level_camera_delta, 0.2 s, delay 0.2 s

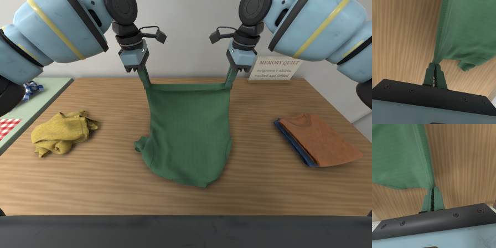R 155 264 398, -7 100 1, 0 -1 100, 4. L -142 262 395, 8 100 1, -1 1 -100, 4. Base. Head 0 52. Camera 1226, 0 79 62, 100 0 0

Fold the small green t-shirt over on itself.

R499559547503501493496 L502560547503499507496 E501500
